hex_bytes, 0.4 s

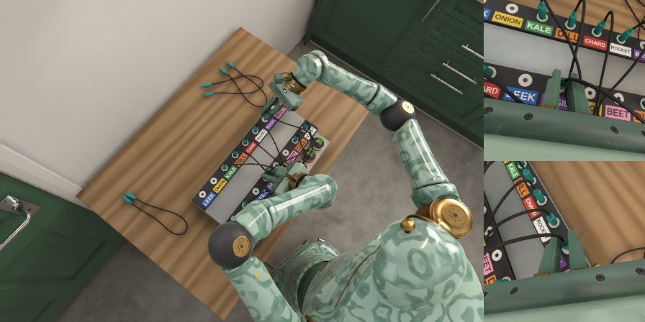R 124 909 475, -58 71 -40, -56 1 83, 12. L 124 913 271, -55 71 43, 60 -2 80, 12. Base. Camera 1030, 5 95 32, 100 -5 0

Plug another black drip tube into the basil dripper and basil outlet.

800800800800800800FEF7F97E27FD800800800FF6800800800
